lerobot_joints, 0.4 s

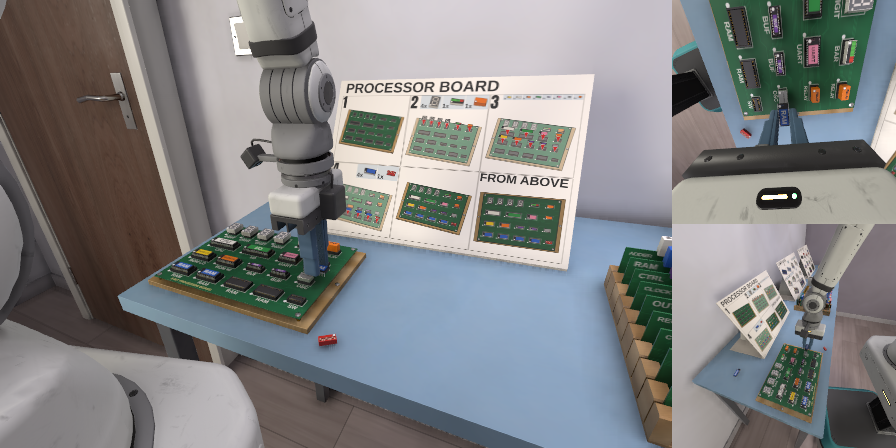R joints 15 25 137 -2 18 -88, 400 -95 57, 0 -1 -100, 97 -26 0, 14. Torso joints 485. Base. Camera -12 -221 324, 88 20 -44, 19 -98 -6
{"j1.pos": 15.2, "j2.pos": 25.1, "j3.pos": 137.0, "j4.pos": -2.1, "j5.pos": 18.0, "j6.pos": -88.2, "grip.pos": 13, "t1.pos": 484.7, "forward.pos": 0.0, "left.pos": 0.0, "turn_left.pos": 0.0}

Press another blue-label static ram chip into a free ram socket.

{"j1.pos": -0.4, "j2.pos": 24.2, "j3.pos": 141.0, "j4.pos": -0.4, "j5.pos": 15.1, "j6.pos": -74.1, "grip.pos": 7, "t1.pos": 484.6, "forward.pos": 0.0, "left.pos": 0.0, "turn_left.pos": 0.0}
